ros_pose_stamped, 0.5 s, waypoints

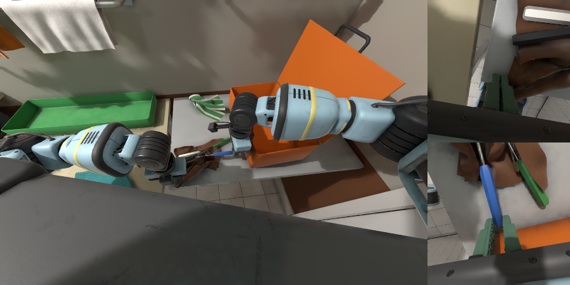R 457 -27 832, 0 -1 -100, 96 29 0, 14. L 319 175 809, 0 0 -100, 29 -96 0, 2. Base. Head 9 57. Camera 179 11 1306, 53 9 -84, 16 -99 0
right_pose: {position: {x: 0.4573, y: -0.0268, z: 0.8325}, orientation: {x: 0.594, y: 0.804, z: -0.003, w: 0.005}}
right_gripper: {position: 0.0145}
left_pose: {position: {x: 0.3189, y: 0.1751, z: 0.8093}, orientation: {x: 0.989, y: 0.147, z: 0.002, w: 0.002}}
left_gripper: {position: 0.0020}
base: {forward: 0.0000, left: 0.0000, turn_left: 0.000}
head: {pan: 0.162, tilt: 0.999}

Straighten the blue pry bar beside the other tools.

right_pose: {position: {x: 0.4606, y: -0.0363, z: 0.8335}, orientation: {x: 0.596, y: 0.803, z: -0.002, w: 0.005}}
right_gripper: {position: 0.0000}
left_pose: {position: {x: 0.3187, y: 0.1751, z: 0.8093}, orientation: {x: 0.989, y: 0.146, z: 0.001, w: 0.001}}
left_gripper: {position: 0.0011}
head: {pan: 0.161, tilt: 0.999}
